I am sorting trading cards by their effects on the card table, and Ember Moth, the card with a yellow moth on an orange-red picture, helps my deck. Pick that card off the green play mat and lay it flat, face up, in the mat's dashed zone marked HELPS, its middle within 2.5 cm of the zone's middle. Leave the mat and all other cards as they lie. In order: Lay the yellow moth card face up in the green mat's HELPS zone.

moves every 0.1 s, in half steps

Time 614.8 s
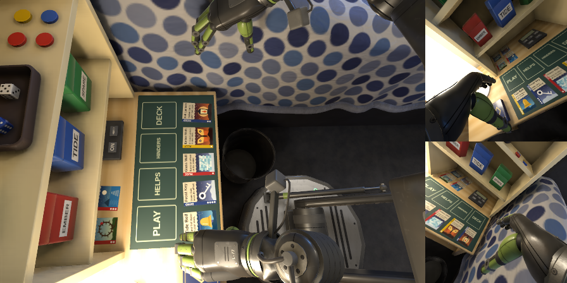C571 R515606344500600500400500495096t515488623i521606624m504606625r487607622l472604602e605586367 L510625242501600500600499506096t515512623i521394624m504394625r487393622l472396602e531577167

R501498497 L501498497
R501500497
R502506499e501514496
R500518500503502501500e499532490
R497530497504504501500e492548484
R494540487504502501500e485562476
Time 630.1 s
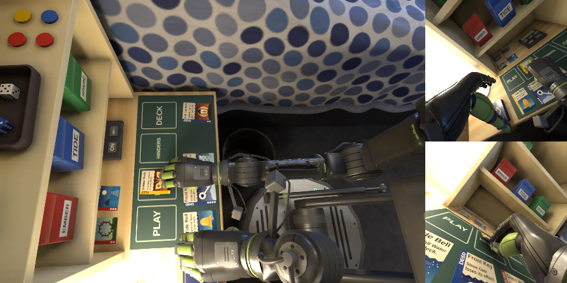C571 R480663276429571498429429498000t515538624i520550625m504551625r487548622l473549609e606643287 L509625242501600499600499506096t515512623i521394624m504394625r487393622l472396602e531576167

hold
hold
Rt501505499i500497499m500499499
Rt500499500i500499500m501500500
R500496500t500498500i500502500m500502500r500502500l500502500
Rt500496500i500504500m500504500r500505500l500504500
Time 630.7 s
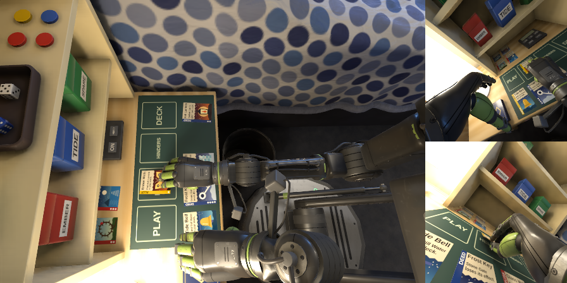C571 R480663276430571498429430498000t515536624i521551625m504552625r487548622l473550609e606643288 L509625242501600499600499506096t515512623i521394624m504394625r487393622l472396602e531576167

Rt500493500i500513501m499509500r500512500l500513500
R501498497i500510500m500509500l499513500
Rt500498500i500506500m500507501r500508499l500509500
Rr500505500l500505500
R506498500
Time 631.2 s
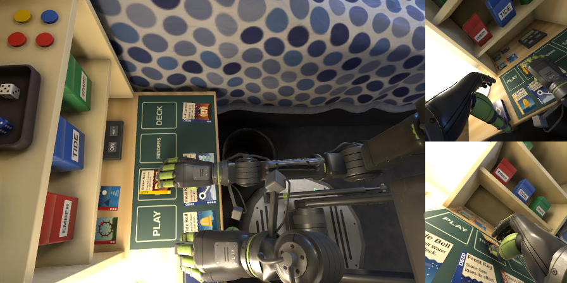C571 R480663276430571498429429498016t515531624i521562625m504562625r487561621l472563609e606643287 L509625242501600499600499505096t515512623i521394624m504394625r487393622l472396602e531576167

R513496500
R519496500
R525494500
R532490500
R534478501
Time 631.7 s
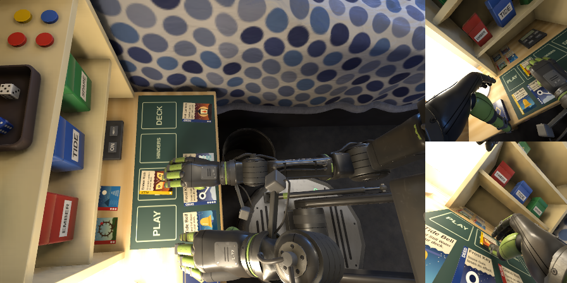C571 R485662276430571498429429498016t515532624i521562625m504562625r487562622l472565609e611642288 L509625242501600499600499505096t515512623i521394624m504394625r487393622l472396602e531576167

R540466501
R547452501
R547446501
R545448501
R534462501
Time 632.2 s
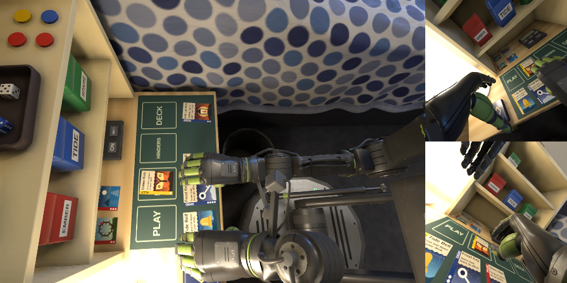C571 R497650277430571498429429498016t515532624i521562625m504562625r487563622l472565609e622640290 L510625242501600499600499505096t515512623i521394624m504394625r487393622l472396602e531576167

R515482499
R502494499
hold
hold
hold
R504470499t500494500i500506500m500506500r500506500l500506500e498500518
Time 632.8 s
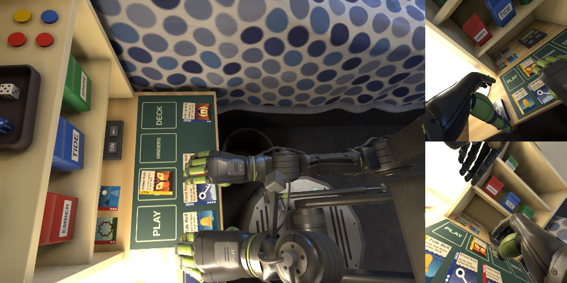C571 R499648277429571498429429498016t515532624i521562625m504562625r487563622l472565609e624640291 L510625242501600499600499506096t515512623i521394624m504394625r487393622l472396602e531576167

R508442499t500482500i500518500m501514500r500516500l501513500e495500523
R511428500t500472500i500527500m500526500r500522500l498525500e491502524
R510432499500498500500r500517500l500519500e485502535
R508444499m500514500r500514500l501510499e481502543
R506460500l501504498e481500536
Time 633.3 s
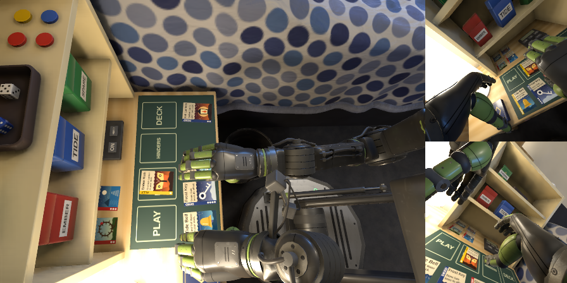C571 R501632277429571498429429498070t515504624i521589625m504589626r487587622l472590609e621640299 L510625242501600499600499505096t515512623i521394624m504394625r487393622l472396602e531576167

R504478499i500501500m500502500e488500521
Re494500508
Rl500503499
hold
hold
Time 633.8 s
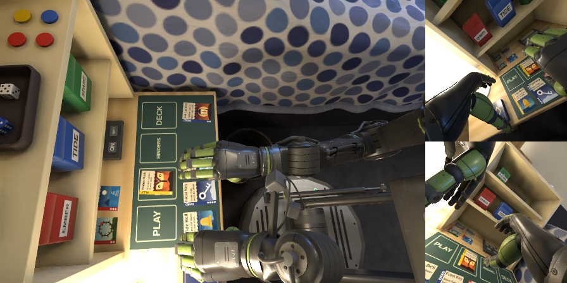C571 R501629277429571498429429498073t515502624i521590625m504591626r487591622l473591608e620640302 L510625242501600499600499506096t515512623i521394624m504394625r487393622l472396602e531577167

hold
hold
hold
hold
hold
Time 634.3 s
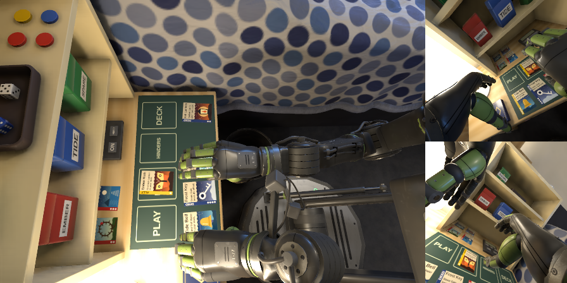C571 R501629277429571498429429498073t515502624i521590625m504591626r487591622l473592608e620640302 L510625242501600499600499505096t515512623i521394624m504394625r487393622l472396602e531577167

hold
hold
hold
hold
hold
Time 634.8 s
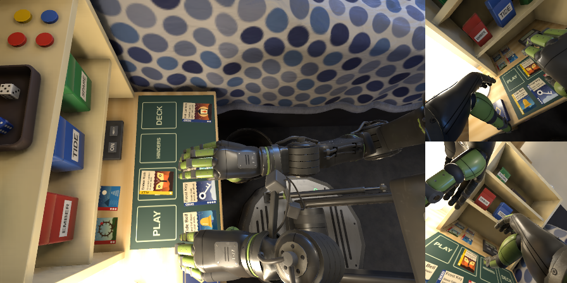C571 R501629277429571498429429498073t515502624i521590625m504591626r487591622l473592608e620640302 L510625242501600499600499505096t515512623i521394624m504394625r487393622l472396602e531577167

done
